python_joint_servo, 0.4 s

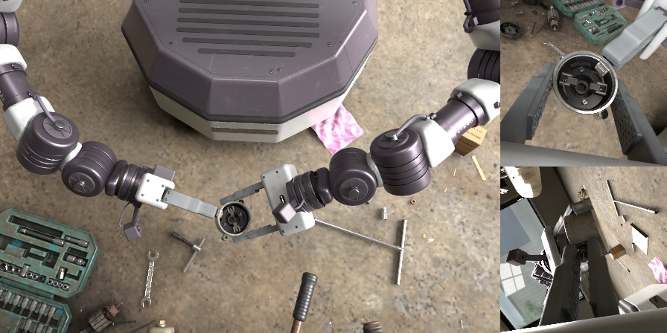R joints 25 43 -51 98 -30 17 -46, 465 -37 206, 24 94 -26, -21 -21 -95, 11. L joints 36 40 -64 103 -29 -4 -125, 473 -13 193, 26 -85 -47, -92 -37 15, 59. Torso joints 93. Camera 609 26 943, -30 -1 -95, -5 100 0
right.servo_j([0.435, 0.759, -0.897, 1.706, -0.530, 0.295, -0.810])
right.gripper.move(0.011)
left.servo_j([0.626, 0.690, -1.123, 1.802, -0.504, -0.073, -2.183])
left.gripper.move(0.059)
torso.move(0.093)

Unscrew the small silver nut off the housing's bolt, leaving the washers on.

right.servo_j([0.513, 0.799, -1.045, 1.716, -0.420, 0.312, -1.633])
right.gripper.move(0.000)
left.servo_j([0.626, 0.690, -1.122, 1.803, -0.502, -0.079, -2.179])
left.gripper.move(0.049)
